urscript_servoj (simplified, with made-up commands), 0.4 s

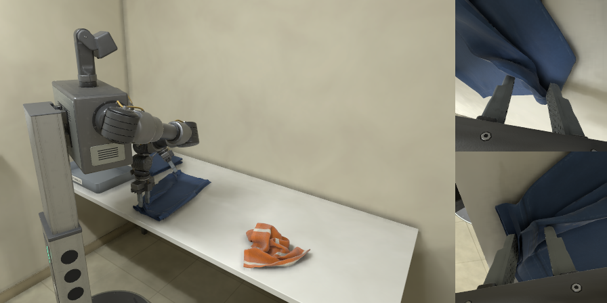R joints 71 -19 -121 102 -69 -22 -81, 256 54 41, 0 0 -100, 93 38 0, 33. L joints 74 49 -122 86 -12 2 -75, 559 308 43, 34 -46 -82, 41 86 -31, 40. Torso joints 851. Base. Camera -267 -1270 850, 57 74 -36, 80 -60 4
right: servoj([1.2436, -0.3265, -2.1115, 1.7792, -1.2108, -0.3900, -1.4110])
right: rq_move(178)
left: servoj([1.2848, 0.8563, -2.1281, 1.5042, -0.2050, 0.0417, -1.3138])
left: rq_move(162)
set_torso([0.851])
set_base([0.000, 0.000, 0.0000])

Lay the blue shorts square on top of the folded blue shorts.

right: servoj([1.3359, -0.3370, -2.0245, 1.9056, -1.2904, -0.3305, -1.2839])
left: servoj([1.4213, 0.9247, -2.1395, 1.6306, -0.3731, 0.0101, -1.2727])
left: rq_move(158)
set_base([0.000, 0.000, 0.0002])
